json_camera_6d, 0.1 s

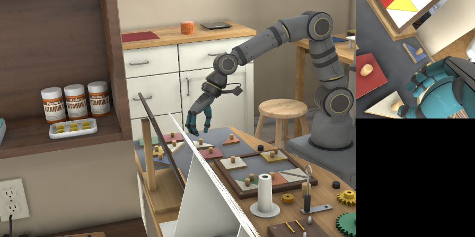R 69 38 1334, 7 93 35, -88 22 -43, 22, tips 13 22 105, 20 56 105, 6 57 105. Base. Camera 568, -7 -93 -35
{"arm": {"position": [0.069, 0.038, 1.334], "rotation": [0.479, 0.282, -0.831, -0.875, 0.224, -0.428], "gripper": 0.022, "thumb": [0.013, 0.022, 0.105], "index": [0.020, 0.056, 0.105], "middle": [0.006, 0.057, 0.105]}, "base": [0.000, 0.000, 0.000]}

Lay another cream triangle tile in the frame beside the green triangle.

{"arm": {"position": [0.067, 0.043, 1.339], "rotation": [0.479, 0.284, -0.830, -0.875, 0.226, -0.428], "gripper": 0.022, "thumb": [0.013, 0.022, 0.105], "index": [0.020, 0.056, 0.105], "middle": [0.006, 0.057, 0.105]}, "base": [0.000, 0.000, 0.000]}
